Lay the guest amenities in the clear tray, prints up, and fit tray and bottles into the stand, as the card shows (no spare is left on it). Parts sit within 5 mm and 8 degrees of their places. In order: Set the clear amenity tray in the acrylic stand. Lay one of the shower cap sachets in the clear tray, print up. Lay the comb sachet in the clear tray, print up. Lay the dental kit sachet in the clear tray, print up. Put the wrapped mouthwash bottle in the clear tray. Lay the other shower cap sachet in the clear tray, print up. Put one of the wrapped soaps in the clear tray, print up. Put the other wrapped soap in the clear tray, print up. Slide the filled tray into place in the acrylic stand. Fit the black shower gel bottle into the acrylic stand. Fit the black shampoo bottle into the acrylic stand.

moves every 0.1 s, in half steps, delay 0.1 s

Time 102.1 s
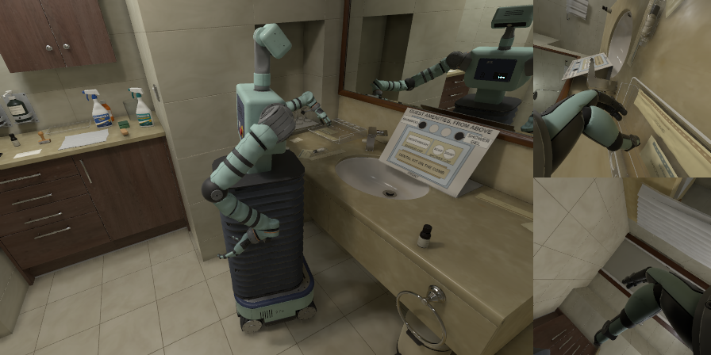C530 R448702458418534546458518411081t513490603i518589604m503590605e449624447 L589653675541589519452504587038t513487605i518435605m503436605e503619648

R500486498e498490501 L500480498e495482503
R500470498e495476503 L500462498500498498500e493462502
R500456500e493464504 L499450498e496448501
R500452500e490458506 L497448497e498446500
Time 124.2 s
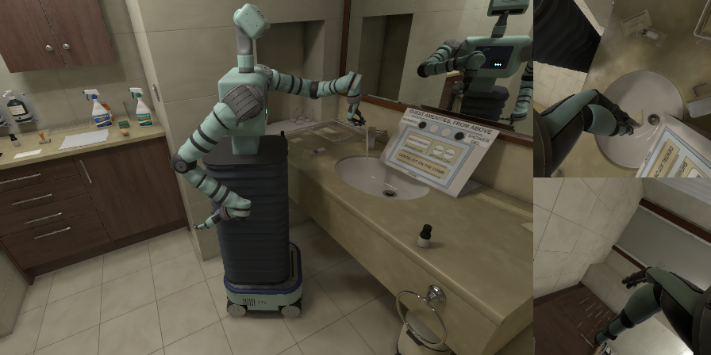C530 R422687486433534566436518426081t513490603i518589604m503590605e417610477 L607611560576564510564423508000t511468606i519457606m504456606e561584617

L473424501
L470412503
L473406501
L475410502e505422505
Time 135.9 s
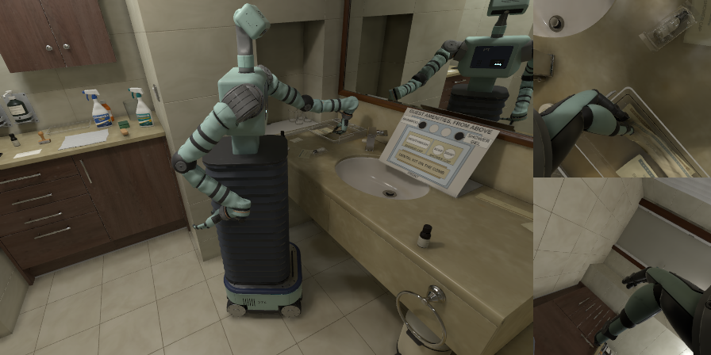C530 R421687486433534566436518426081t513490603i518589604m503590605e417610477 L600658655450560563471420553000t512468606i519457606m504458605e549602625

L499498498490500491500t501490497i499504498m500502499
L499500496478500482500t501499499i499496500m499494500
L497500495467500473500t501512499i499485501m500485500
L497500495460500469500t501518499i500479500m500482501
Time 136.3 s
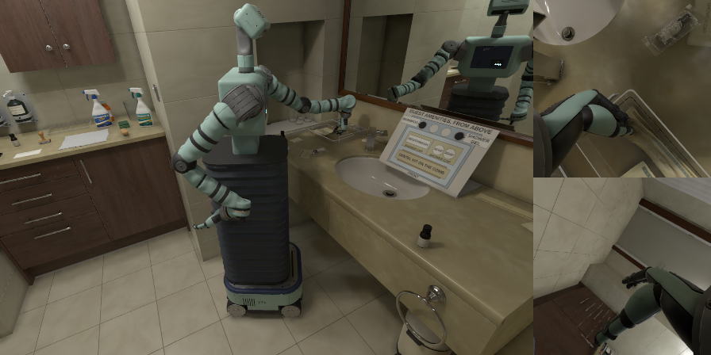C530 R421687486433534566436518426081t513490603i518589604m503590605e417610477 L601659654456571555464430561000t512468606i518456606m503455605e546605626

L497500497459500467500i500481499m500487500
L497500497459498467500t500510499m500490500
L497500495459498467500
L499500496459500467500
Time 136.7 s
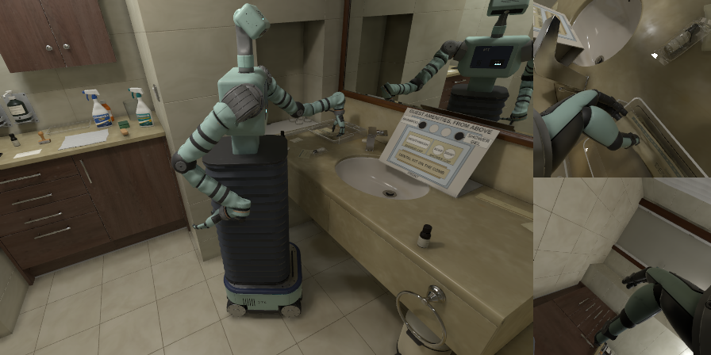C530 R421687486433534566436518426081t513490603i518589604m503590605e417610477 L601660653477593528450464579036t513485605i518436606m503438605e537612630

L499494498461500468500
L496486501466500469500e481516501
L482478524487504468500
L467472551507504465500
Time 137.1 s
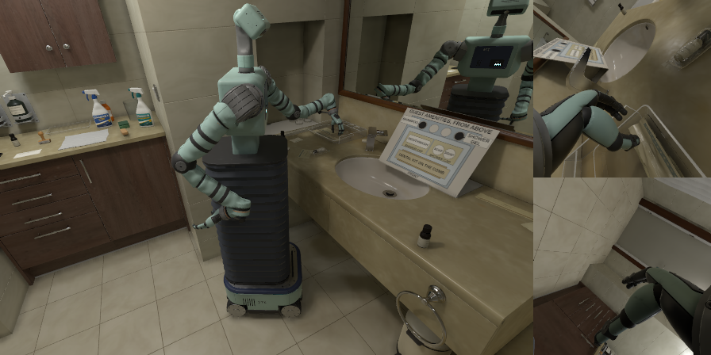C530 R421687486433534566436518426081t513490603i518589604m503590605e417610477 L601658653502600503446499584038t513486605i518435606m503436605e531616632

L455474571518506461500
L449482580523506458500
L456488569519504464500
L468490554515504471500
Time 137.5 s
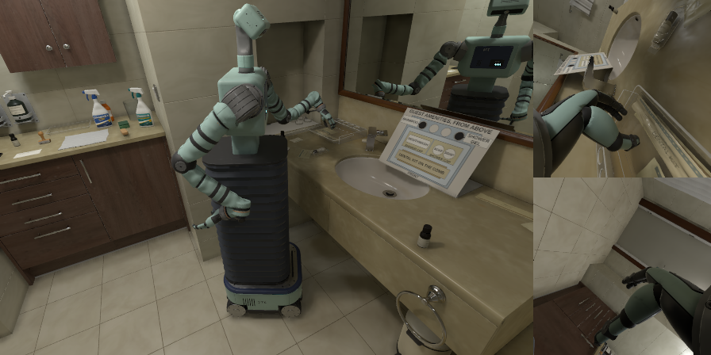C530 R421687486433534566436518426081t513490603i518589604m503590605e417610477 L592654669532594515450504586038t513486605i518435606m503436605e518623635

L485494529510502484500
hold
hold
hold
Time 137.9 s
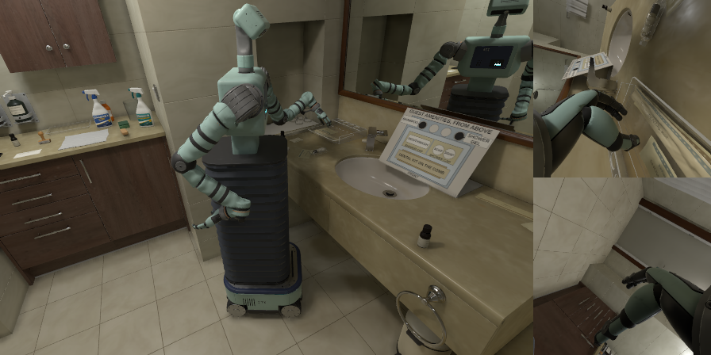C530 R421687486433534566436518426081t513490603i518589604m503590605e417610477 L589653675542589519451504587038t513486605i518435606m503436605e513624637

hold
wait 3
L500496498
Le505500495
hold
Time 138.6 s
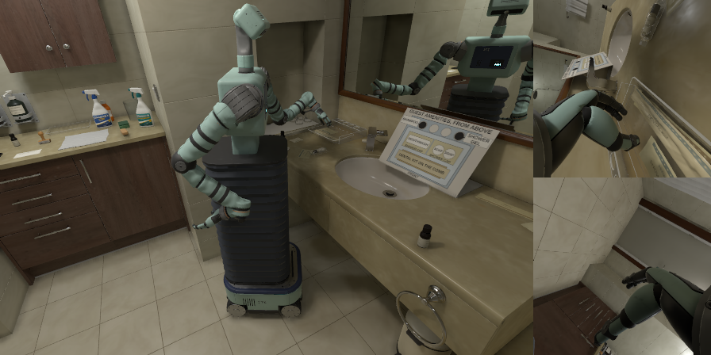C530 R421687486433534566436518426081t513490603i518589604m503590605e417610477 L589653675541589519451504587038t513486605i518435606m503436605e513624637

L497498487500502502500t500505500i500496500m500495500
L490500467496502507500t500511500i500490500m500489500
L481504444495502513500t500512500i500488500m500488500
L476506424494504515500t500509500
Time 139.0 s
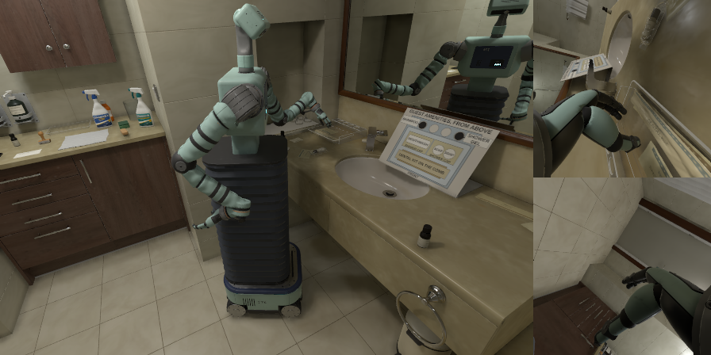C530 R421687486433534566436518426081t513490603i518589604m503590605e417610477 L588653671539590518452504587046t513490605i518431606m503431606e513626635

L474504415494506517500e475524467
L472506413491506518500e477522468
L472508413491506520500m500499500e474518473
L473508411491506520500e473516477
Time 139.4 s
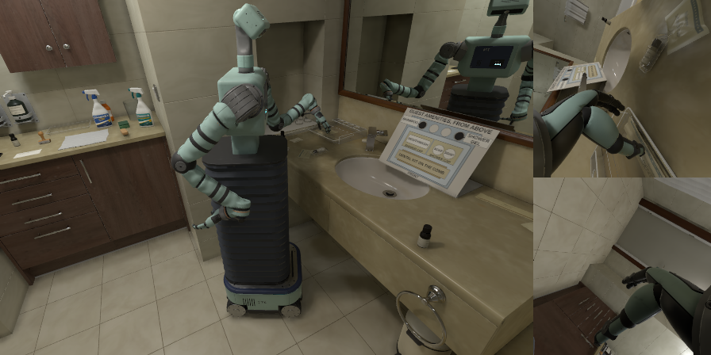C530 R421687486433534566436518426081t513490603i518589604m503590605e417610477 L581655654528595513454502589063t513499605i518423606m503423606e507631628

L472508413491506518500e475514477
L472508413491506518500e476512480
L474508413491506520500e478510480
L472508413489506520500e480510481
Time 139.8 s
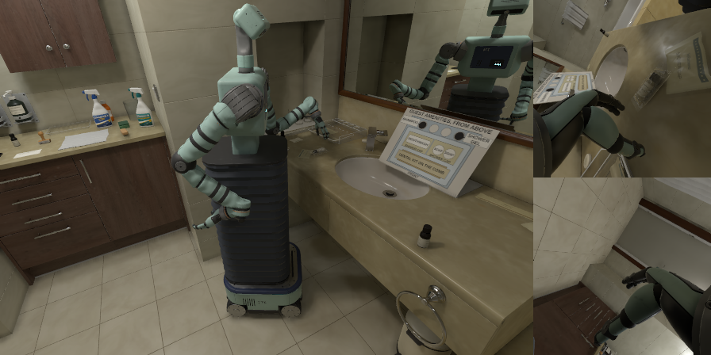C530 R421687486433534566436518426081t513490603i518589604m503590605e417610477 L575657634515599507458500591064t513499605i518423606m503423606e500635622

L474506421492506517500e482508481
L481504436492504515500e483504492
L488504456493502511500e486500505
L494502482
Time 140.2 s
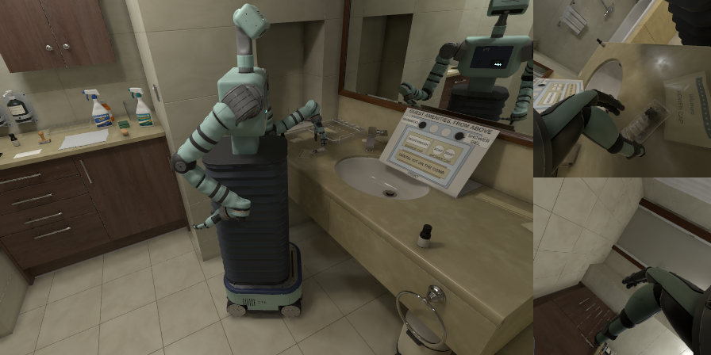C530 R421687486433534566436518426081t513490603i518589604m503590605e417610477 L569659617502600501461500592064t513499605i518423606m503423606e496636618

hold
hold
hold
hold
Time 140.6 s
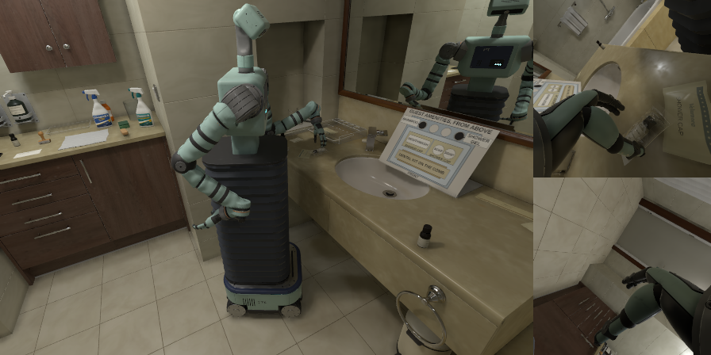C530 R421687486433534566436518426081t513490603i518589604m503590605e417610477 L568660615500600499461501592064t513499605i518423606m503423606e495636619

hold
L502498500
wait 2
L502512499
L502526499e496502493
L502532499e491500502
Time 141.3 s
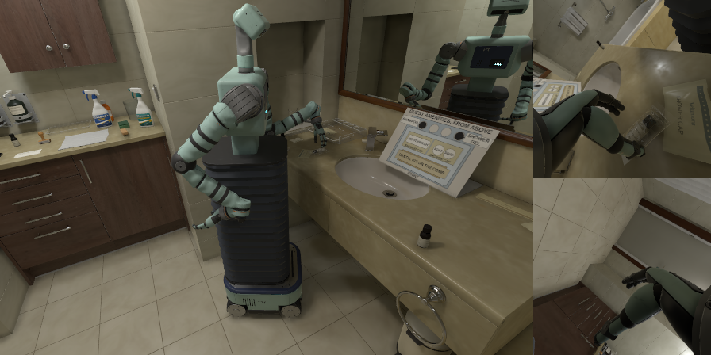C530 R421687486433534566436518426081t513490603i518589604m503590605e417610477 L568661615500600499461501592064t513499605i518423606m503423606e496636618

L502534499502498500500e490500508
L500532498e490500508
L500526500e493500504
L502518500
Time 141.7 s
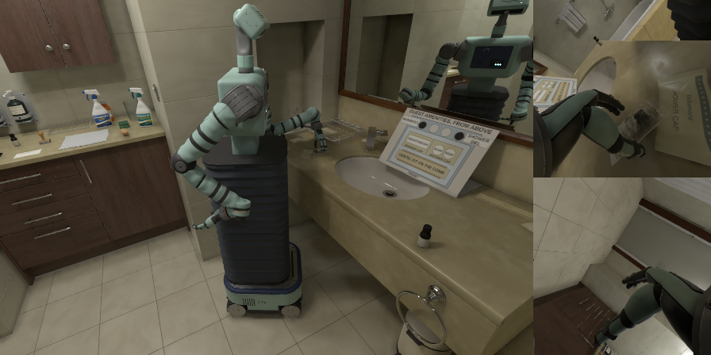C530 R421687486433534566436518426081t513490603i518589604m503590605e417610477 L568669615500600500460500592064t513499605i518423606m503423606e494636620

L502512499
L500506498
hold
hold
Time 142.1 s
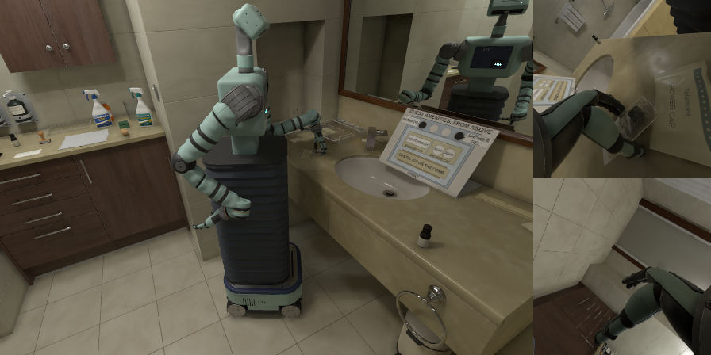C530 R421687486433534566436518426081t513490603i518589604m503590605e417610477 L568672615500600500460501592064t513499605i518423606m503423605e493636619

hold
Lt500496500i500504500m500505500
hold
Lt500496500
L502500500t500495500i500504500m500505500
Lm500505500
Lt500495500i500504500m500505500
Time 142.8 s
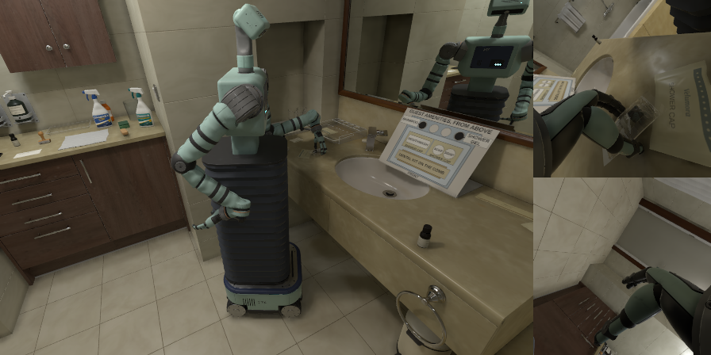C530 R421687486433534566436518426081t513490603i518589604m503590605e417610477 L568672615500600500460500592056t513495605i518427606m503427605e493636619

Lt500495500i500504500m500505500
Li500504500m500505500
Lt500495500i500504500m500505500
Lt500501500i500504500m501500500
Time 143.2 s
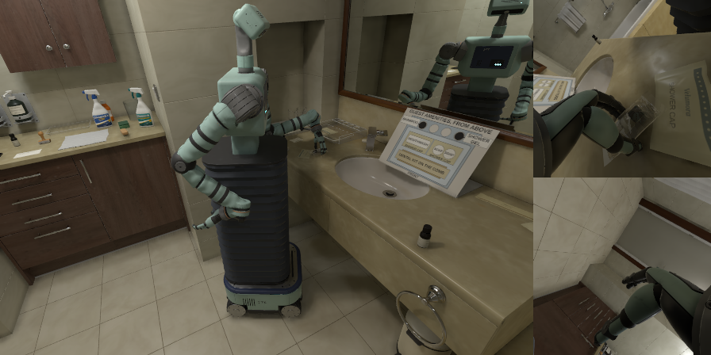C530 R421687486433534566436518426081t513490603i518589604m503590605e417610477 L568672615500600500460500592050t513493604i518429606m503432605e493636619

Li500505500m500499500
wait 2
Li500505500
Lt500499500
hold
Li500505500
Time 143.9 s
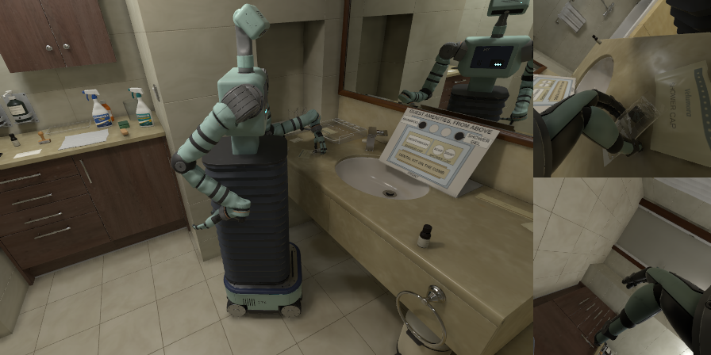C530 R421687486433534566436518426081t513490603i518589604m503590605e417610477 L569672615500600499460501592050t513494604i518432606m503431605e493636619

Lt500494500i500504500m500502500
Lt501487499i500508499m500504499
Lt501482498i500511498m500506499
Lt501484498i499512498
Lt501484498i499513498m500507499
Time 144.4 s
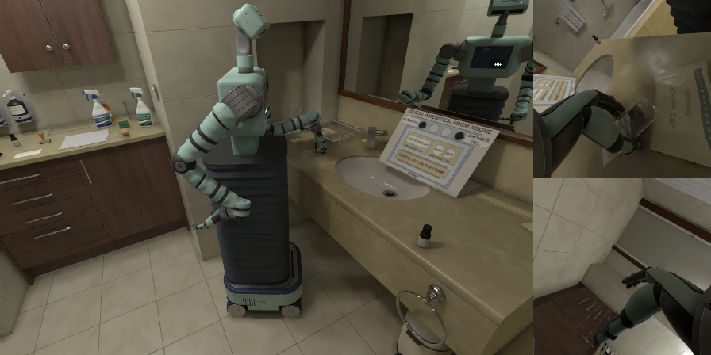C530 R421687486433534566436518426081t513490603i518589604m503590605e417610477 L568672615500600499460501592045t513490604i518433605m503432605e493636619

Lt501484498
hold
hold
L500486500
L502470500
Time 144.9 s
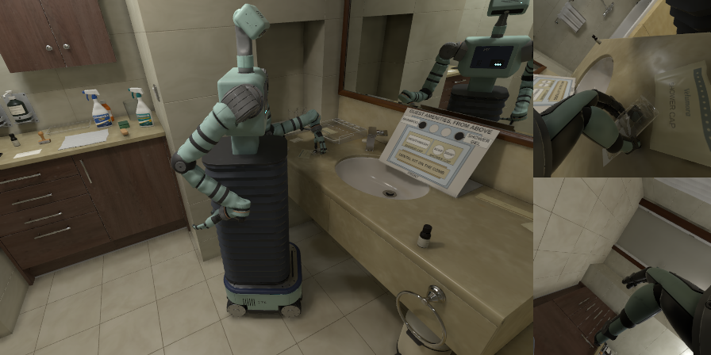C530 R421687486433534566436518426081t513490603i518589604m503590605e417610477 L568672615500600500460500592044t513490604i518433605m503433605e493636619

L504452507500496500500
L508444518500488500500
L517458548500472500500e507492520
L528478577498454500500e512494509
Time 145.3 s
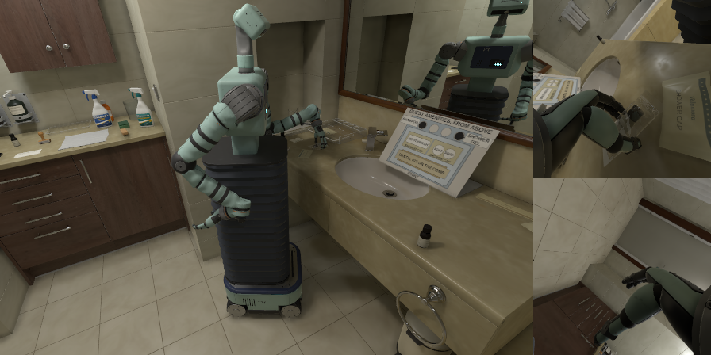C530 R421687486433534566436518426081t513490603i518589604m503590605e417610477 L569663617500600500456500590044t513490604i517433605m503433605e493635624

L535490591498446500500e515496508
L536494596500444500500e518496509
L534494595502444500500e521494507
L535494593502444500500e523492508
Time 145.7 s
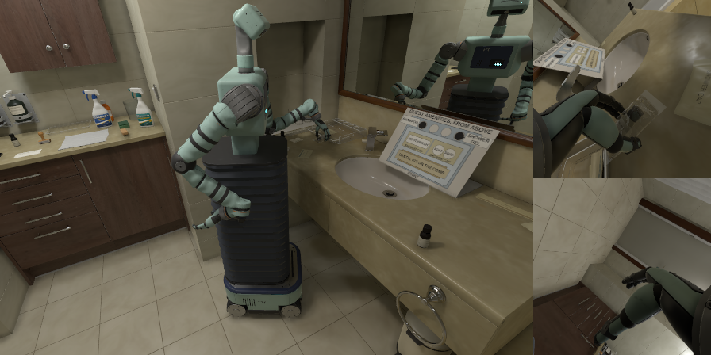C530 R421687486433534566436518426081t513490603i518589604m503590605e417610477 L576660636500600499426501567044t513490604i517433605m503433605e497634627

L535494593502444499500e527492509
L534494595504442499500e529490509
L535492593502442500500e532486512
L535492593502444500500e535484515
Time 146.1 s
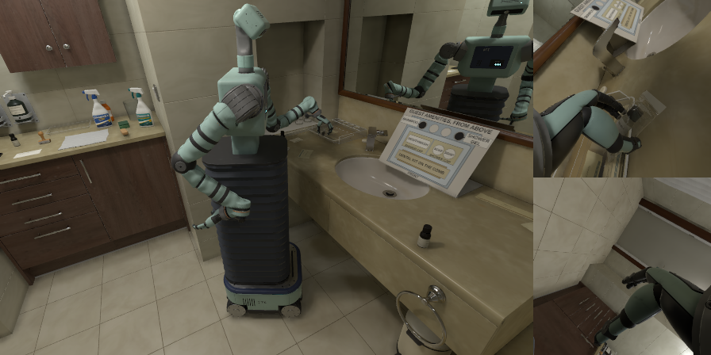C530 R421687486433534566436518426081t513490603i518589604m503590605e417610477 L584659657500600499405501530044t513490604i517433605m503433605e503631629

L535494593504444499500t500484498e539482516
L535492593504444499500
L535492593502442500500
L533492591502444500500
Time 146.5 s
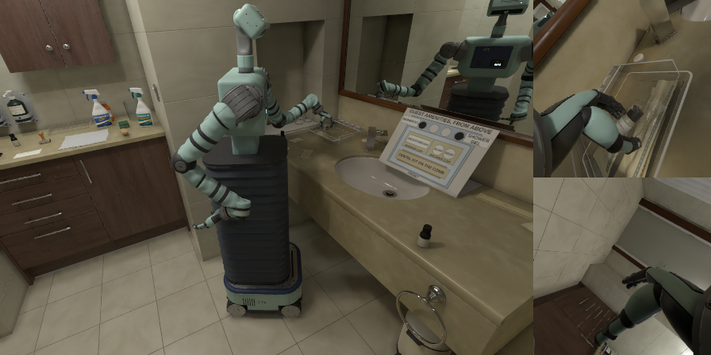C530 R421687486433534566436518426081t513490603i518589604m503590605e417610477 L591658678500600499401500488044t512490604i517433605m503433605e512626634

L528492577504454499500
L520494559504464499500
L513496532502478500500
L504496507
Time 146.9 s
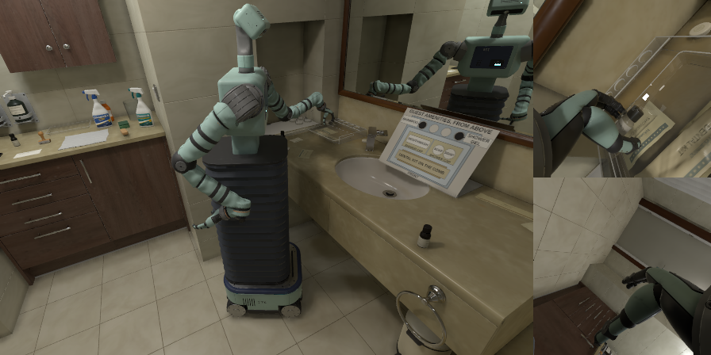C530 R421687486433534566436518426081t513490603i518589604m503590605e417610477 L598657695501600499411500454044t512490604i517433605m503433605e521619639

hold
L499496498502500499500
hold
L500498498502500500500
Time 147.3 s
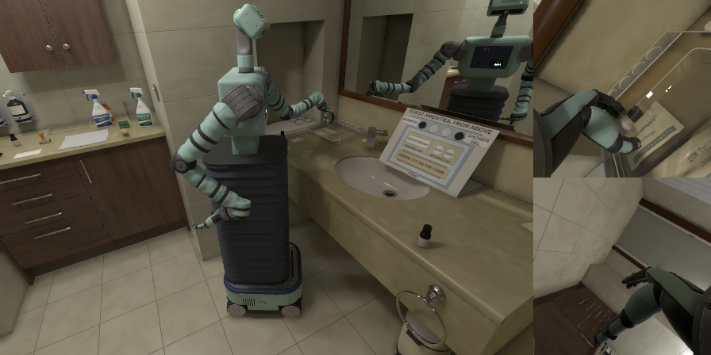C530 R421687486433534566436518426081t513490603i518589604m503590605e417610477 L598657697501600500413500451044t512490604i517433605m503433605e522618639

hold
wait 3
L499496498
hold
hold
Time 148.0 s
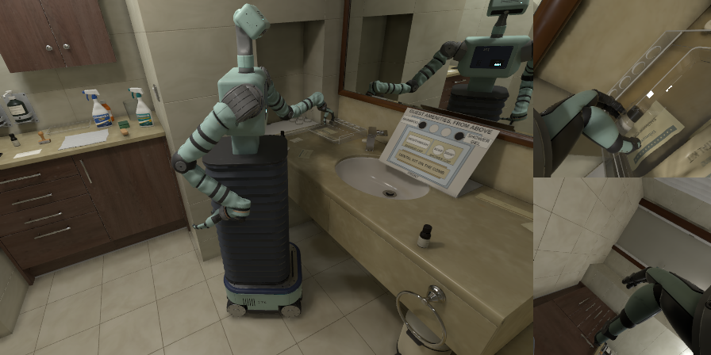C530 R421687486433534566436518426081t513490603i518589604m503590605e417610477 L598657697500600501413501451044t512490604i517433605m503433605e522618639

hold
L500508498
L499520498
L499530498
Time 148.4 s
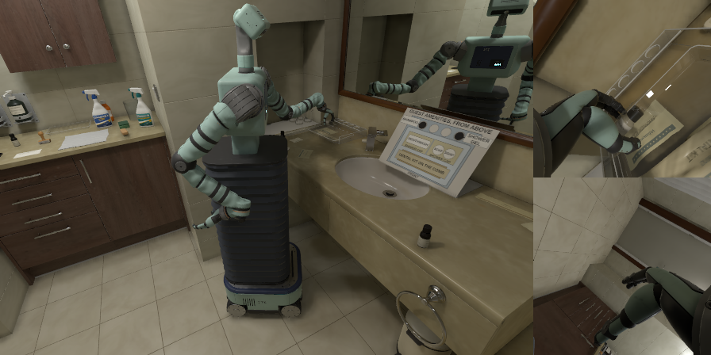C530 R421687486433534566436518426081t513490603i518589604m503590605e417610477 L598659696500600501413501451044t512490604i517433605m503433605e522618639

L499536498
L500532498
L500524498
L500514498
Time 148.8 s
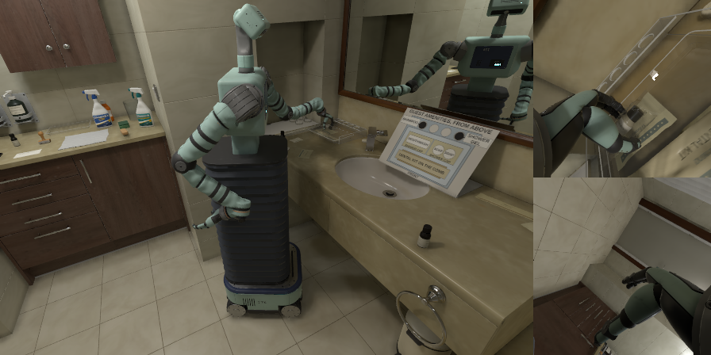C530 R421687486433534566436518426081t513490603i518589604m503590605e417610477 L598667696500600500413500451044t512490604i517433605m503433605e521619639

L500508498
hold
hold
hold
Lt500492499i500506499m500503499
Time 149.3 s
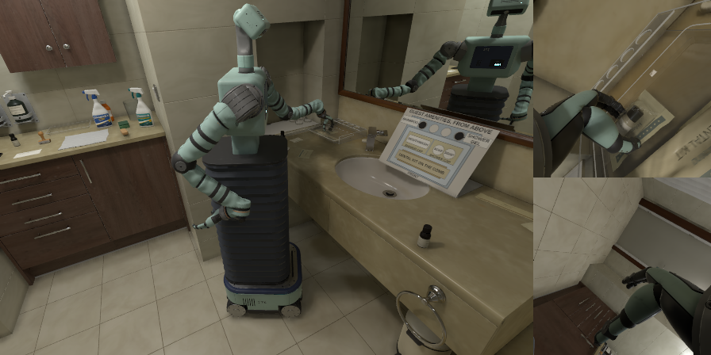C530 R421687486433534566436518426081t513490603i518589604m503590605e417610477 L598669696500600501413501451044t512490604i517433605m503433605e522619639

Lt500501500i500501500m500501500
Li500499500m500499500
Lt500501500i500498500m500498500
Lt500501500i500497500m500497500
Lt500502500i500497500m500497500
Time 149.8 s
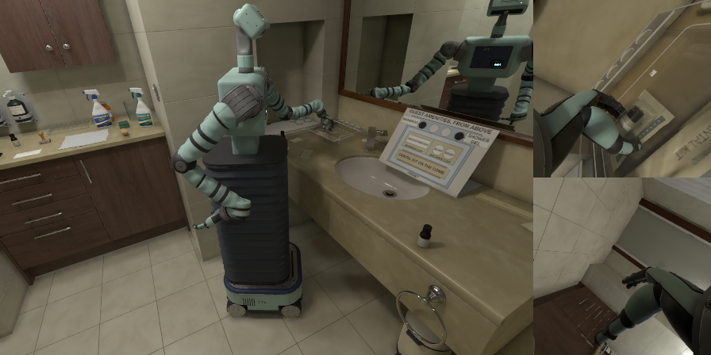C530 R421687486433534566436518426081t513490603i518589604m503590605e417610477 L598669696500600501413501451049t512492604i517431605m503431605e522619639

Lt500503500i500497500m500497500
Lt500502500
Li500498500
Lt500499500
hold
Lm501500500
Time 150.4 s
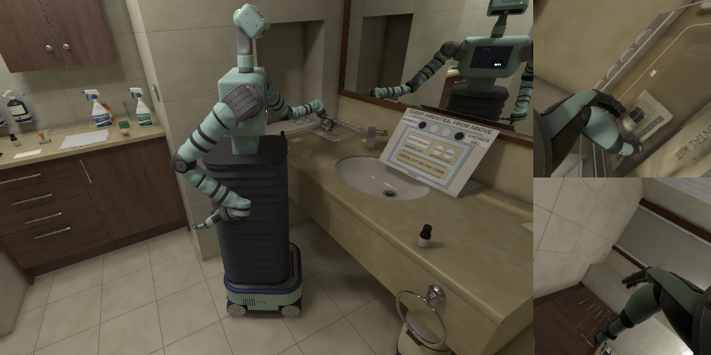C530 R421687486433534566436518426081t513490603i518589604m503590605e417610477 L598669696500600501413501451054t512494604i518427605m503428605e522619639

hold
Lt501500500
L500494498
L500488498
L499472498
L499450498
